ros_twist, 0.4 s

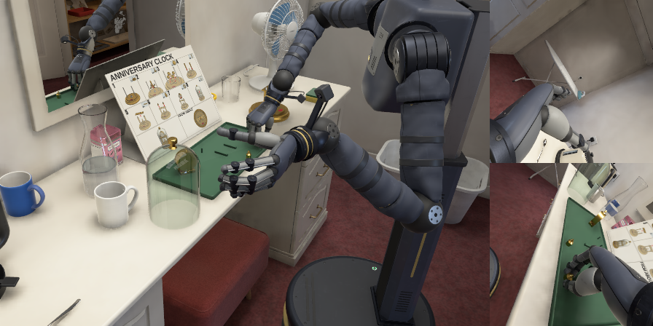R 409 -185 21, 0 0 -100, 65 76 0, 10, tips 15 33 126, 24 58 126, 6 59 126, -10 40 66, -21 39 60. L 447 562 390, 97 20 12, 19 -98 10, 96, tips 15 12 123, 21 -106 124, 4 -106 125, -13 -107 122, -28 -104 102. Camera 373 1229 762, 5 -86 -51, -99 -9 5

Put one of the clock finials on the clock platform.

right_twist: {linear: {x: 0.000, y: 0.000, z: 0.028}, angular: {x: 0.00, y: 0.00, z: 0.00}}
right_gripper: {position: 0.000}
right_thumb: {thumb_x: 0.002, thumb_y: 0.023, thumb_z: -0.003}
right_index: {index_x: -0.002, index_y: 0.000, index_z: -0.004}
right_middle: {middle_x: 0.000, middle_y: -0.014, middle_z: -0.001}
right_ring: {ring_x: 0.000, ring_y: 0.000, ring_z: -0.008}
right_little: {little_x: 0.002, little_y: 0.000, little_z: -0.009}
left_twist: {linear: {x: 0.000, y: 0.000, z: 0.000}, angular: {x: 0.00, y: 0.00, z: 0.00}}
left_gripper: {position: 0.096}
left_thumb: {thumb_x: 0.000, thumb_y: 0.000, thumb_z: 0.000}
left_index: {index_x: 0.000, index_y: 0.000, index_z: 0.000}
left_middle: {middle_x: 0.000, middle_y: 0.000, middle_z: 0.000}
left_ring: {ring_x: 0.000, ring_y: 0.000, ring_z: 0.000}
left_little: {little_x: 0.000, little_y: 0.000, little_z: 0.000}
